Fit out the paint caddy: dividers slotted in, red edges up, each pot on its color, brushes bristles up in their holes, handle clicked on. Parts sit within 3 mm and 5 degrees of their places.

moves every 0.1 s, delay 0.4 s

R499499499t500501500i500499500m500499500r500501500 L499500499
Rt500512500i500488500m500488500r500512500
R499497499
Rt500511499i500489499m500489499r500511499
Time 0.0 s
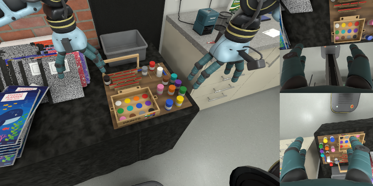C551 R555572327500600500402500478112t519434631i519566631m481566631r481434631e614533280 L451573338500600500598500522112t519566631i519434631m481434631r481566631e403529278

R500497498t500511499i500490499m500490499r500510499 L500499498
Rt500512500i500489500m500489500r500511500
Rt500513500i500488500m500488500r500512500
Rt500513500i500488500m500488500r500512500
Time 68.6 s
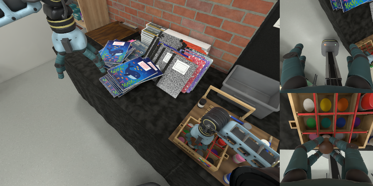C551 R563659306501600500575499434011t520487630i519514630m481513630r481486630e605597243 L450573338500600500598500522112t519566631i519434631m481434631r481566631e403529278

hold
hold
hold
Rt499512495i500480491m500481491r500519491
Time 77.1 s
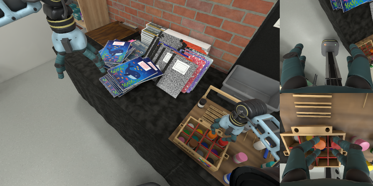C551 R600653315501600502575501434031t518476631i519523631m481523631r481476631e608593238 L450572338500600500598500522112t519566631i519434631m481434631r481566631e403529278

R557500489
R557500489
R557501488
R554508489500500500500
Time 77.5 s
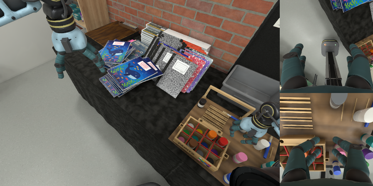C551 R621653311500600501575501434031t518476631i519523631m481523631r481476631e610590235 L450572338500600500598500522112t519566631i519434631m481434631r481566631e403529279

R548514490e504498516
R531512493e502501513
R515506496
hold
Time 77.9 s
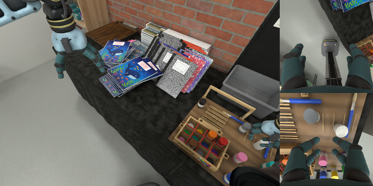C551 R641654308499600501575501434031t518476631i519523631m481523631r481476631e612587237 L450572338500600500598500522112t519566631i519434631m481434631r481566631e403529279

hold
hold
R500511500499500499500t500506500i500494500m500495500r500506500
R500520500t500511500m500490500r500511500
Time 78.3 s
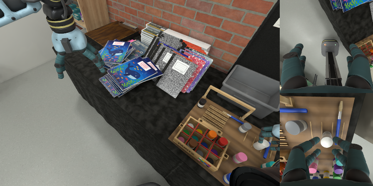C551 R649657306499600501575501434031t518476631i519523631m481523631r481476631e612587240 L450572338500600500598500522112t519566631i519434631m481434631r481566631e403529278

R500519500t500505500i500494500m500493500r500507500
R499511499i500494500m500495500r500505500
Rt500502499i500498499m500499499r500502499
R499499499t500509497i500490496m500490496r500510496
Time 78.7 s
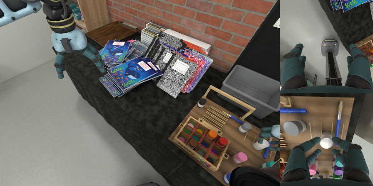C551 R650660307500600500575500434022t519482631i519520631m481519631r481481631e613587242 L450572338500600500598500522112t519566631i519434631m481434631r481566631e403529279

R498488499t500514495i500482492m500482492r500519492
R495475501t500514494i500480491m500480491r500520491
R482465505t500511496i500483493m500484494r500515494
R467463510i500482492m500484493r500516493
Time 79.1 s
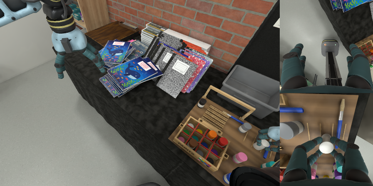C551 R650663307500600500575500434017t519484631i519517631m481516631r481485631e612588243 L450572338500600500598500522112t519566631i519434631m481434631r481566631e403529279

R454468514t499512495i500480491m500482492r500518492e498501495
R447476517t499514494i500478489m500480490r500520490
R444485519i500477489m500479490r500521490
R443490520
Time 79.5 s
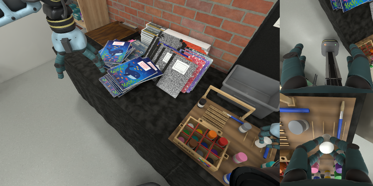C551 R644653308500600500575500434014t519486630i519516631m481514630r481487630e613586239 L450572338500600500598500522112t519566631i519434631m481434631r481566631e403529278

R442493520
R441495520
R441497520e498507521
R441498520e497508525
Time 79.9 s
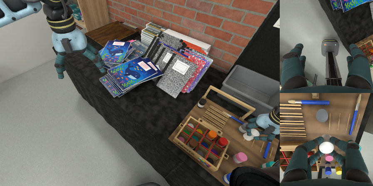C551 R625647315501600500575499434013t519486630i519516630m481514630r481487630e612587240 L450573338500600500598500522112t519566631i519434631m481434631r481566631e403529279

R441498520e496508528
R441499520e495508531
R441499520e492509534
R442500519e487513535
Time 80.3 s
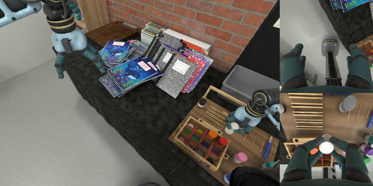C551 R605646323501600499575499434013t519486630i519516630m481513630r481487630e612589246 L450573338500600500598500522112t519566631i519434631m481434631r481566631e403529278

R444506518e481517533
R449512517
R465511511
hold
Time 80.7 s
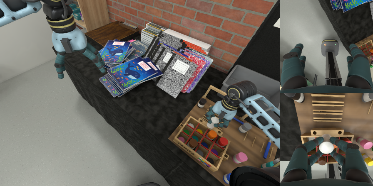C551 R584646330501600499575499434013t519486630i519516630m481513630r481487630e609592258 L450572338500600500598500522112t519566631i519434631m481434631r481566631e403529278

hold
R499499499t499510496i501484493m501486494r501514494
Ri501484493m501486494r501514494
R499501500i501484493m501486494r501514494
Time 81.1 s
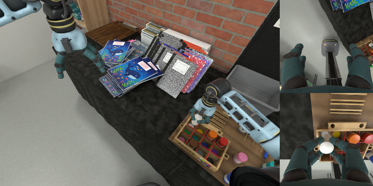C551 R571649334501600499575499434013t519486630i519516630m481513630r481487630e604597265 L451572338500600500598500522112t519566631i519434631m481434631r481566631e403529278

R499514499i501483493m501486494r501514494
R499526499
R499529498i501482493m501485494r501515493
R499524498t499512495i501480491m501482492r501518492
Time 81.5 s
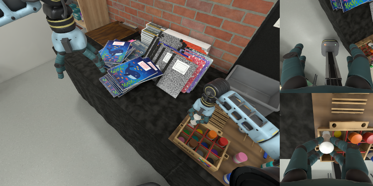C551 R571650334500600500575500434014t519486630i519516631m481514630r481487630e603597265 L450572338500600500598500522112t519566631i519434631m481434631r481566631e403529278

R499517499t499514495i501478490m501480491r501520491
R500510499t499514494i501476489m501479490r501521490
R500505499i501476489m501479490r501521490
Rt499509496i501483493m501486494r501514494
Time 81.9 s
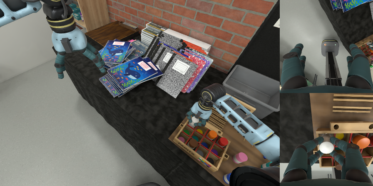C551 R571659334500600499575500434014t519486630i519516631m481514630r481487630e602599265 L451572338500600500598500522112t519566631i519434631m481434631r481566631e403529278

Ri501484493m501486494r501514494
Rt499511496i501481492m501484493r501516493
Rt499513495i501479491m501481492r501519491
Rt499510496i501483493m501485494r501515493
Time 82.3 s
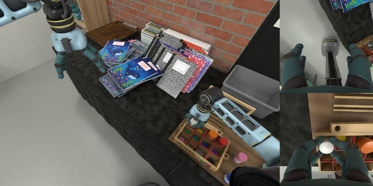C551 R571662334500600500575500434014t519486630i519516631m481514630r481487630e601600265 L451572338500600500598500522112t519566631i519434631m481434631r481566631e403529278

Rt500503499i500494498m500495498r500505498
Rt500499500i500501500m500501500r500499500
Rt500497500i500503500m500503500r500497500
Rt500495500i500505500m500505500r500495500
Rt499492500i500507500m500508500r500491500
Rt499492500i500507500m500509500r500491500
Rt499496500i500502500m500505500r500495500
R499496499
R500484499t500501501m500500501
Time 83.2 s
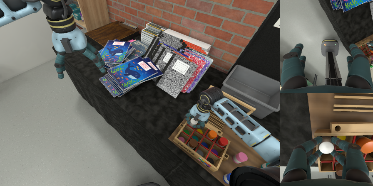C551 R571662334500600500575500434025t519480630i519521631m481519630r481481630e601600265 L451572338500600500598500522112t519566631i519434631m481434631r481566631e403529278

R502471502e503496504
R512471517
R522480533
R530490545
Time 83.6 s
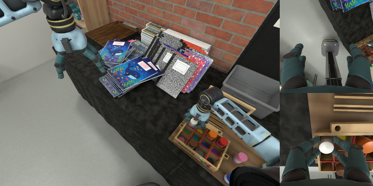C551 R571660334500600500575500434032t518476631i519524631m481524631r481476631e602599265 L451572338500600500598500522112t519566631i519434631m481434631r481566631e403529278

R534496550
R535499551
R534500550
R532507547
